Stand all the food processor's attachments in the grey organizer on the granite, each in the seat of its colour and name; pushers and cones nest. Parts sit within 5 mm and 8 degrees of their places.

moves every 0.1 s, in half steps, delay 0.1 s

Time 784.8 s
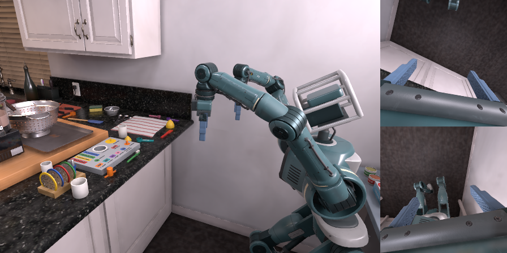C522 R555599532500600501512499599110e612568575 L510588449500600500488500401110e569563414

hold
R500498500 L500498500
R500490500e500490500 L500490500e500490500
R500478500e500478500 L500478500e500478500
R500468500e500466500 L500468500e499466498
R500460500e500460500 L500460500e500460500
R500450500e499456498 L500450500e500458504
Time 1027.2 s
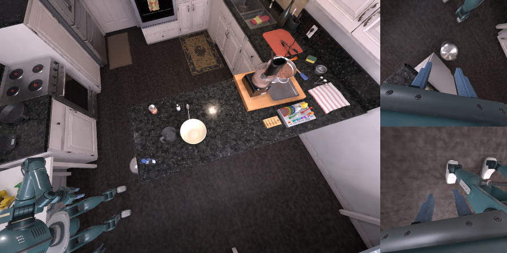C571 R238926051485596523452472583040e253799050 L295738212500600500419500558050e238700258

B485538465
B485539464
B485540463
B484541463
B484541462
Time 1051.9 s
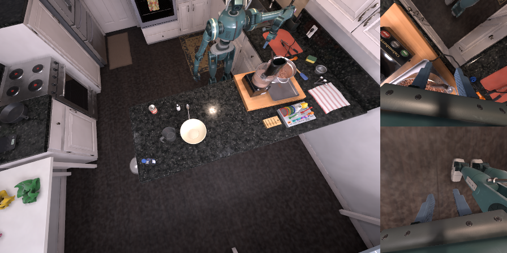C571 R513926595523596516583472549040e512799581 L676738541500600500557500582050e720700598

B498531497
B498526497
B498521498
B499516498
B499510499
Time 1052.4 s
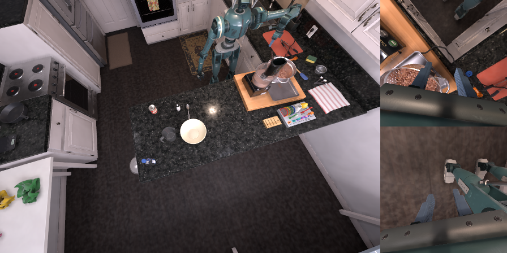C571 R527926602523596515583472548040e526799587 L689738545500600500558500581050e734700602

hold
hold
hold
hold
hold
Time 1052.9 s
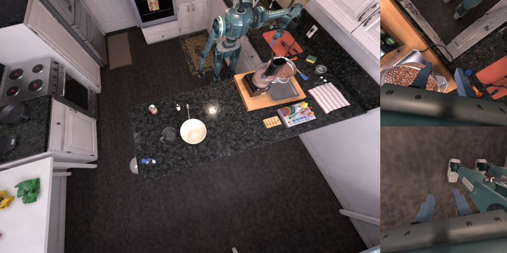C571 R530926603523596516583472547040e528799588 L691738546500600500558500581050e736700603

hold
hold
L521482505501490496500
L547468510502480492500
L576468517502474490500
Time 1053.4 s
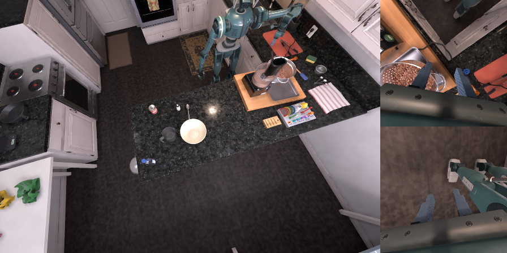C571 R530926603523596516583472547040e528799588 L696734547503600500552498585050e737700605

L595480523502472490500e516508547
L609490524500472490500e516504559
L611496526501474488500e515510554
L613498527501476488500e515520546
L613500525500478490500e513524542
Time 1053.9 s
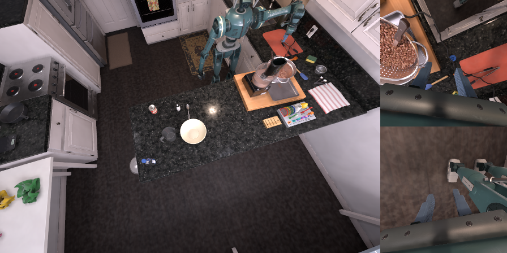C571 R530926603523596516583472547040e528799588 L720732553510599503532494595050e740702615

L615504525500478490500e510520539
L613508525498478489500e508518537
L611512524498478489500e507520532
L611516524499478487500e507522526
L611522524499478487500e506522522
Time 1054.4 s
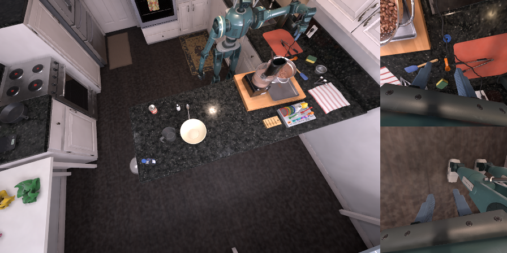C571 R530926603523596516583472548040e529799588 L750734560517598505511493599050e743707626

L611528524498478489500
L607538523496478489500
L602548522497478487500
L594562520497480487500
L584574516496482489500
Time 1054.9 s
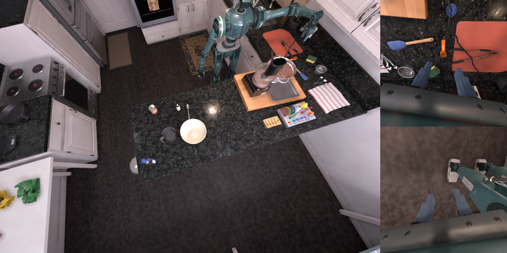C571 R530926603523596515583472547040e529799588 L777743567525596508490494599050e744713630

L571588513496484491500
L557598512496486491500
L541606509497488493500
L530610504497490495500
L518610502497492495500
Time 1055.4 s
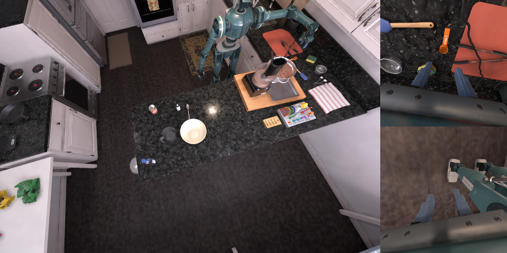C571 R530926603523596515583472547040e529799588 L793768571530595510476498597050e745720633

L512608501497494495500
L506600501498496498500
L502590500
L500578498498498500500
L500566500
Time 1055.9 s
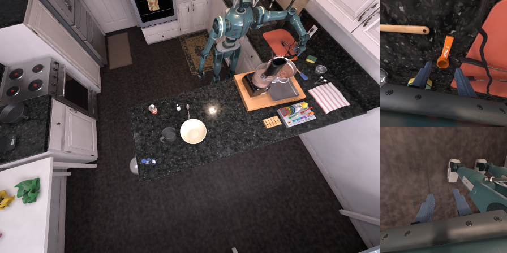C571 R530926603523596516584472547040e529799588 L795794571532594510472499596050e746724631

L500540500
hold
hold
hold
hold
L503516505500498500500
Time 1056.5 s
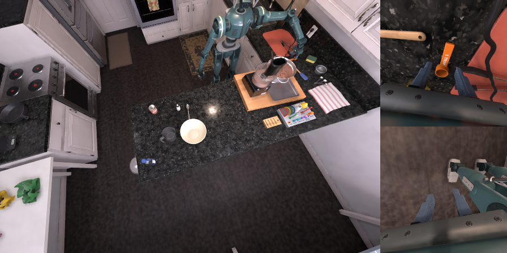C571 R530926603523596515584472547040e529799588 L795801571533594510472500596050e746726629

L508532508
L510542508
L511538505
L510530502
L508522502
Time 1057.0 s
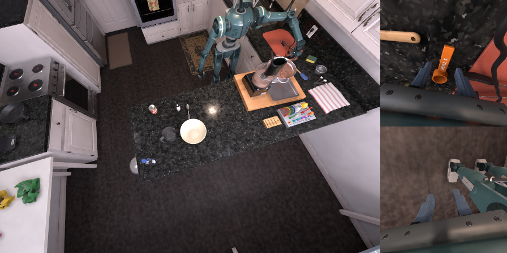C571 R530926603523596516584472547040e529799588 L798810572533594510471500596050e746728626

L506512501
L502504500
hold
L500500500500500500462
hold
hold
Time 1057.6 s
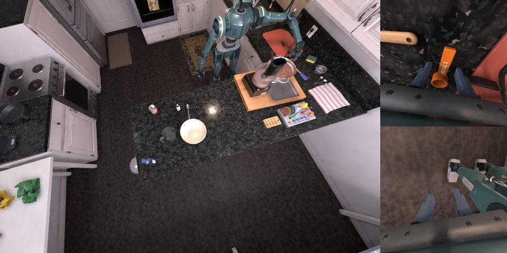C571 R530926603523596515583472547040e529799588 L799812573533594510471500596050e746728625

hold
hold
hold
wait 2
L500500500500500500492
hold
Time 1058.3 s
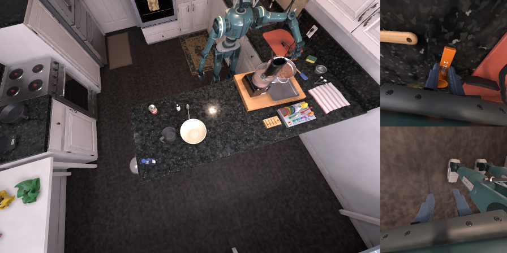C571 R530926603523596515584472547040e529799588 L799812573533594510471500596019e746728625

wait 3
L500484500
L500466500
L508450500500504500500
L518444500500508500500
L541446501500514500500
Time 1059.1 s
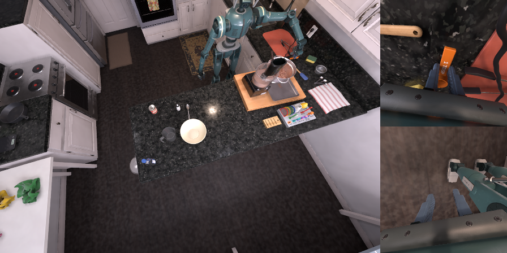C571 R530926603523596515583472547040e529799588 L800803573533594509474500596019e746726628

L559454501500518500500
L566470498500520500500
L560484497500520500500
L537496500500514500500
hold
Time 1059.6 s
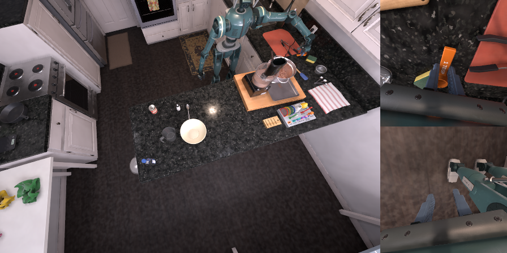C571 R530926603523596516584472547040e529799588 L814796573533594504488500599019e746726624

L502500500
hold
hold
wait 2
B503501496
B511505483
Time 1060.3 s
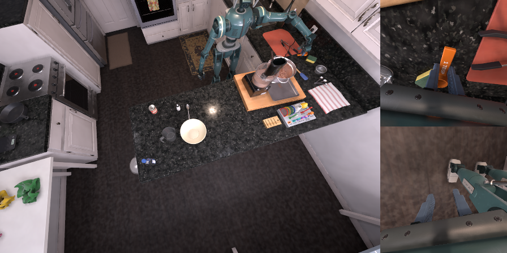C571 R530926603523596515584472547040e529799588 L815796573533594504490500599019e745726623

B522510466
B532514450
B540516439
B544518433
B543518435
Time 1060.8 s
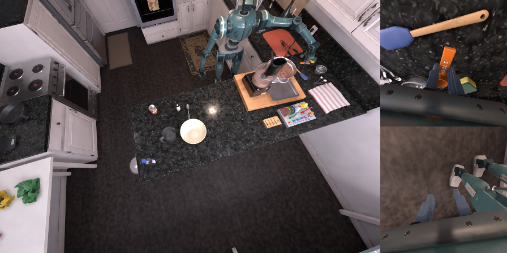C571 R536926603525596512589472536040e533799589 L814796535533594499503500600019e752726594

L500500500 B537516442
B529512454
B519508470
hold
L500498502498500500500
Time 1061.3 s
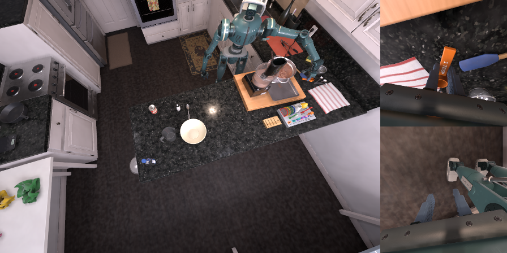C571 R544926601527596507594472518040e539799588 L804796481532594493522499598019e755726551

hold
hold
hold
hold
hold
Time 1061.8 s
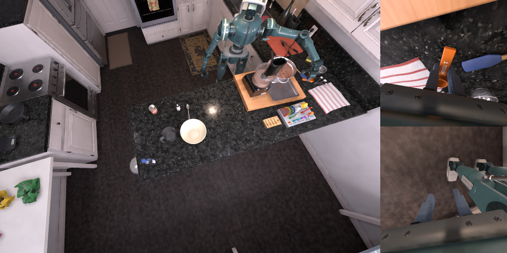C571 R544926602527596507594472518040e539799588 L804796481533594492522500598019e755726551

hold
L500504500
L500522498
L499540496
L499550496
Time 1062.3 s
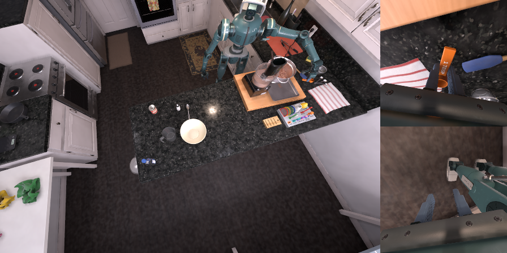C571 R544926602527596507594472518040e539799588 L804799481533594493522500598019e754727550

L500548498
L502538500
L500528500
L500516500
hold
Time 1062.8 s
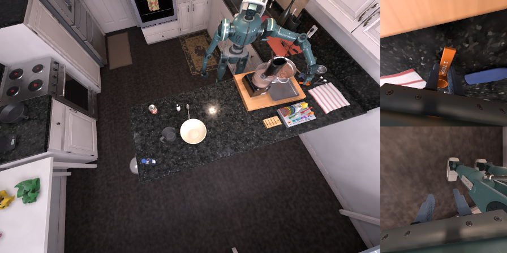C571 R544926602527596507594472518040e539799588 L804808481533594493522500598019e753731547

hold
hold
L500506500
L500514500
L500516500
L500512500
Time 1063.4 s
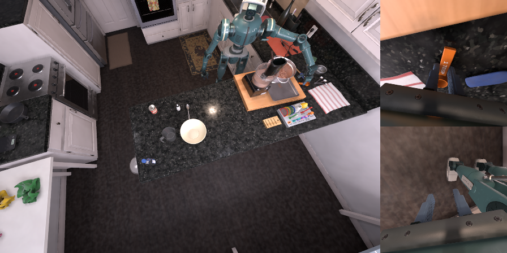C571 R544926602527596507594472518040e539799588 L804811481533594492522500597019e753732546

L500506500
hold
hold
L500502500500500502531
hold
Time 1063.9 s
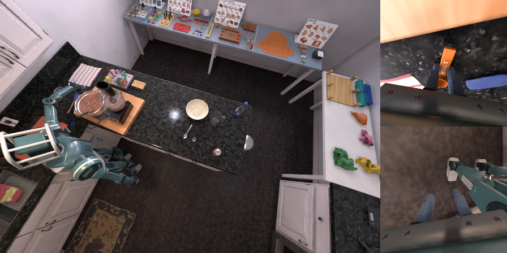C571 R330951220474596510413472540040e342824228 L189837470478594525425500433019e194758387

L500502500500500500500
hold
hold
hold
L501492497
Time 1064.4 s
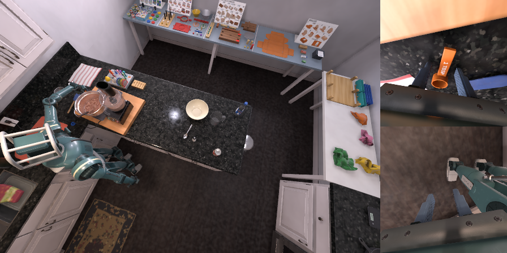C571 R330951220474596510413472540040e342824228 L189838470478594525425500433050e194758387

L506476493
L509460490
L512448486
L508458488
L504478494
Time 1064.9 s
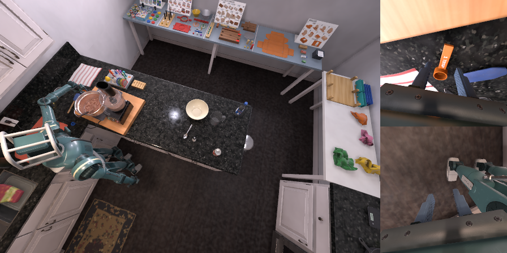C571 R330951220474596510413472540040e342824228 L191829467478594525425500433050e189754384

hold
hold
hold
L502472499501498497487
L504442498502494495500
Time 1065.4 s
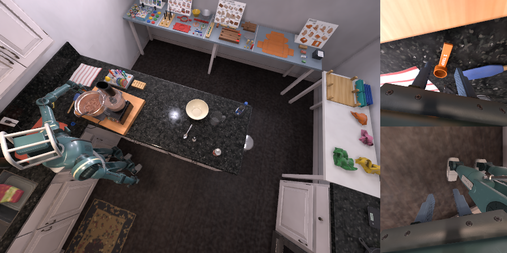C571 R330951220474596510413472540040e342824228 L191826467478594525426501433048e187753383

L506418498504488489500
L510408493507482486500
L519402488509476481500
L524400481509470475500
L535404474510464467500
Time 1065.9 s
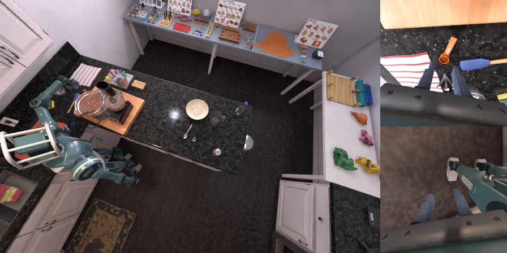C571 R330951220474596510413472540040e342824228 L195802464488595529440516421037e179750377

L542410467508458464500
L548424460508456462500
L554434457507456460500
L555448457504456459500
L556454454501456456500
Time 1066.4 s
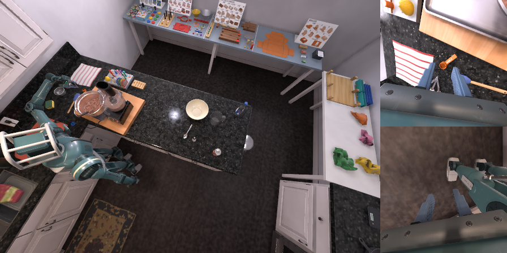C571 R330951220474596510413472540040e342824228 L206783455506593535479536409037e173751371

L556464454496456456500
L555470455496458454500
L555476457494458455500e485520476
Re500500500 L553482456492460456500e484524478
L550486459489460455500
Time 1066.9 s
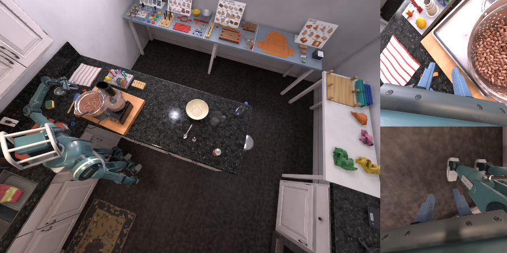C571 R331951220474596510413472540040e343824228 L222774442530586540534530411037e167756364

L545490463487462454500
L539492468482462453500
L531494476483466455500
L519496488488478472500
hold
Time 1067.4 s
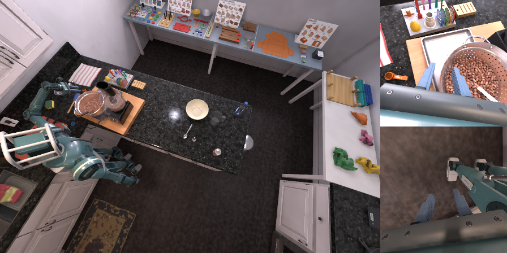C571 R330951220474596510413472540040e342824228 L231773435548577543566500425037e163761358

L502500499499500498500
hold
hold
B499499501
B497496508
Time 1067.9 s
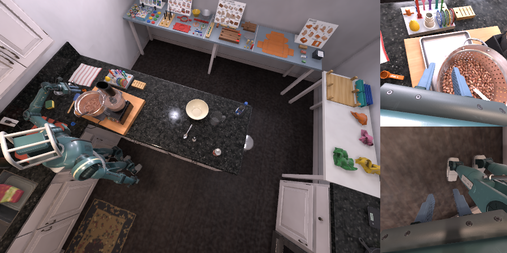C571 R330951220474596510413472540040e342824228 L231773435548577542566500425037e163761358

B494490520
L499498498 B490483534
B486476548
B483471559
B482467566
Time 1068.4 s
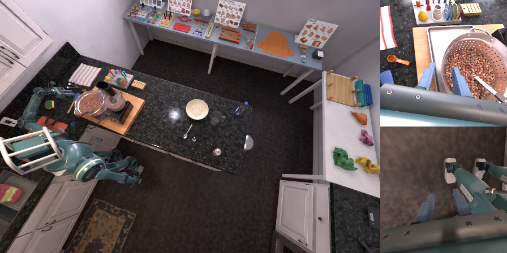C571 R339951219473596507409472530040e349824228 L217773421543577548574500433037e158761341

B480464571
B480464572
B480465571
B482467566
B484471558
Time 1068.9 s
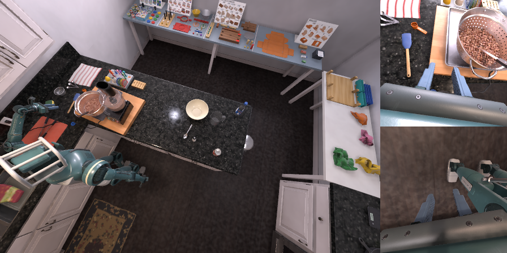C571 R360951220472596500404472505040e367824231 L189772384530576557589500454037e154761292

B487476548
B490483534
B494491520
hold
hold
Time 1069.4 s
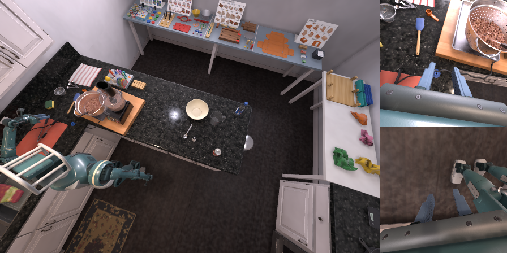C571 R370951223472596496404472492040e377824236 L179772363522576561594500467037e157761262

hold
hold
hold
hold
hold
L496522495
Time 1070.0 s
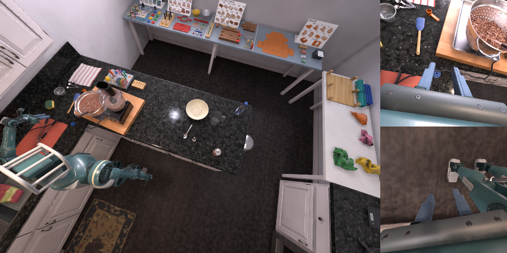C571 R370951223472596496404472493040e377824236 L179773363522577561594500467037e157761263

L492548491500498500500
L492576491
L496592495
L497602499e503516477
L499606498e503514481
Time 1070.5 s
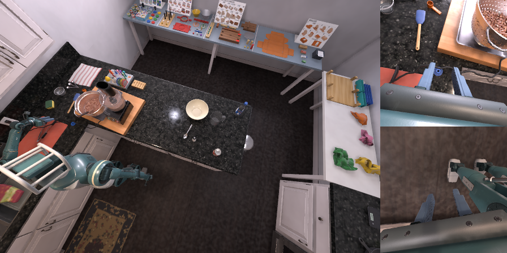C571 R370951223472596496404472493040e377824236 L178787362521577561595500467037e157763257

L499606498e502508490
L499604498500498500500e501502491
L497594499e500500500
L500582500
L500570500
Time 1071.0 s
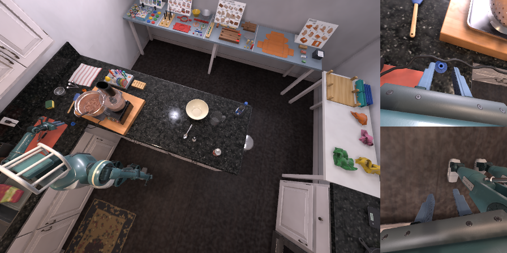C571 R370951224472596496404472493040e377824236 L178814362521577561595500468037e158765254

L499556498e497482519
L499532498
hold
hold
L500500500
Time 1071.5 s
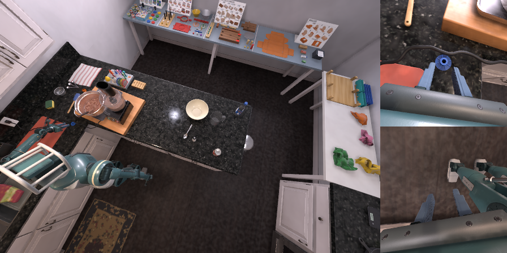C571 R370951223472596496404472493040e377824236 L178826362521577561595500468037e157762257

L502502504
L506516515
L510530524e497476545
L513538529e499470559
L513538531e503476562
L509530527
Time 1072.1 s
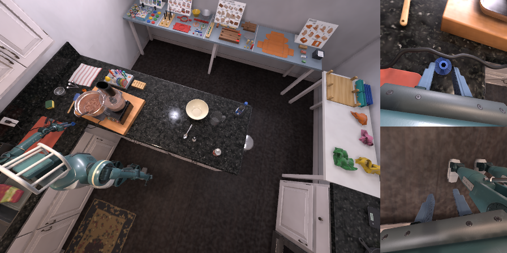C571 R370951223472596496404472493040e377824236 L180831366521577561595500468037e157758265

L505522517
L503512507
hold
hold
L500500500500500500475
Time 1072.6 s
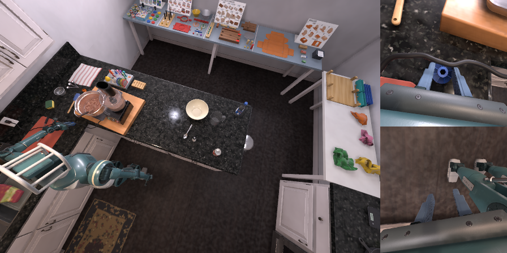C571 R370951223472596496404472493040e377824236 L181836370521577561595500468037e158756273

hold
hold
hold
hold
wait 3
L494484487
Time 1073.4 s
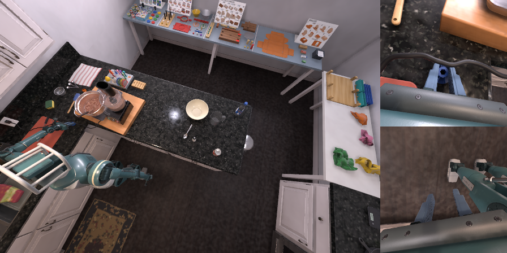C571 R370951223472596496404472493040e377824236 L181836370521577561595500468021e158756273

L491466473
L487448460e491500432
L484434452
L486418456499504503500
L493404468501510506500
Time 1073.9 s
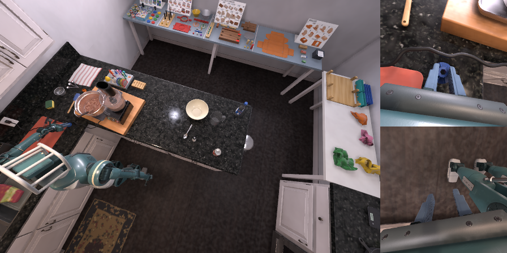C571 R370951223472596496404472493040e377824236 L178826362520577561595500468021e157756260

L503396481499518513500
L512392493498524520500e501504491
L524392496498532525500e499502513
L535394496497538529500e498498525
L547400493497546534500e497494538
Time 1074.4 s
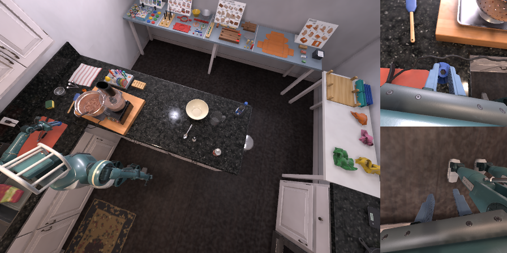C571 R370951223472596496404472493040e377824236 L180799357519580557587513452021e157757252

L555408492496550537500
L563420490496554537500
L567430489495556535500
L569442488495556535500
L571450487494556533500
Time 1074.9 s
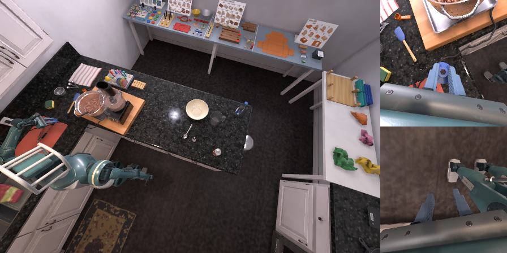C571 R370951223472596496404472493040e376825236 L194776354516588546550533420021e157754265

L572458486492558532500
L572464486490558528500
L574468486491560525500
L572472486491560525500
L572478485491560524500e530466565
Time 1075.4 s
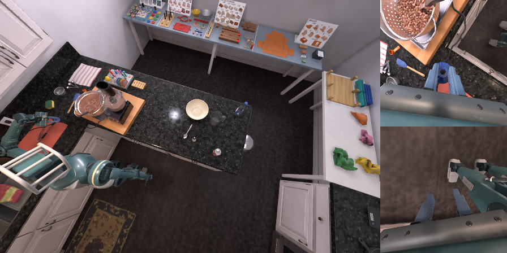C571 R370951223472596496404472493040e376825236 L213765351511594532492533406021e161748285

L572482485492560521500
L570484485491560519500
L568486486488562518500
L566490487487562516500
L564492488488562514500
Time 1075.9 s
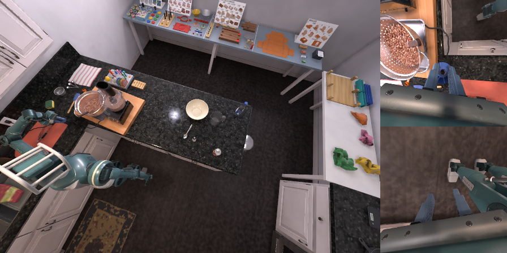C571 R370951223472596496404472493040e377824236 L232760347506598518438518424021e171739302

L558494488488562512500e544470542
L552496489487562510500e539462529
L541498489486562508500e535464522
L529500492488558507500e528468514
L515500496491536504500e516478506
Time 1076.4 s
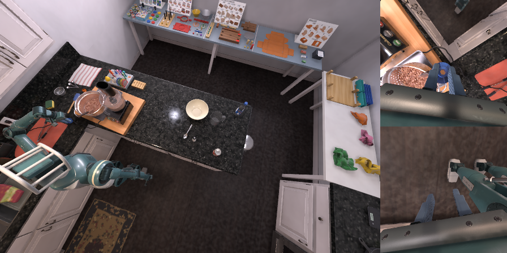C571 R370951223472596496404472493040e377824236 L246758344502600504405503470021e182731313

hold
hold
hold
B500500498
B501499494
